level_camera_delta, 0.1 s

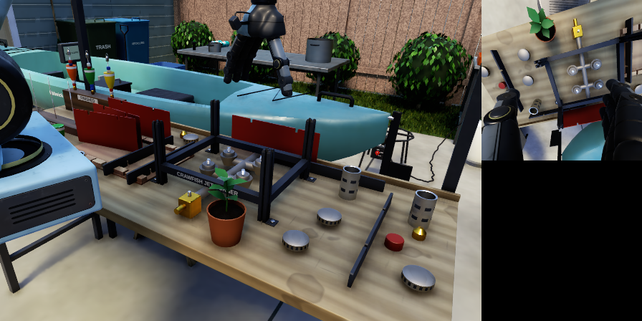R 53 183 874, 0 100 0, -66 0 75, 152, tips 0 -92 176, 30 90 178, 0 90 178, -30 90 178. Base. Camera 544, 1 42 91, 100 -3 0

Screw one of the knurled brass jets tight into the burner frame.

R500500501500500500500 B546501522
